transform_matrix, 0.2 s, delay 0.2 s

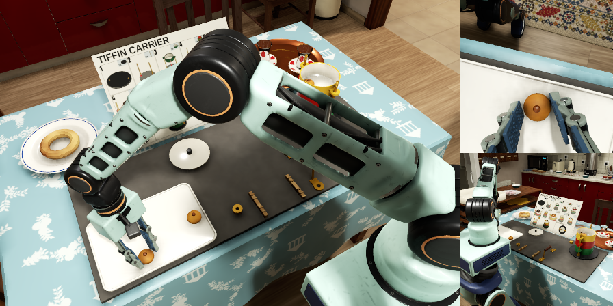R 381 390 42, -19 -10 -98, -48 88 0, 40. Base. Camera -45 368 829, 58 -29 -76, -47 -88 -2
matrix: -0.857 -0.479 -0.192 0.381 -0.468 0.878 -0.102 0.390 0.217 0.003 -0.976 0.042; gripper: 0.040
base: 0.000 0.000 0.000

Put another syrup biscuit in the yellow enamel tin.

matrix: -0.857 -0.479 -0.193 0.381 -0.468 0.878 -0.102 0.390 0.218 0.003 -0.976 0.053; gripper: 0.032
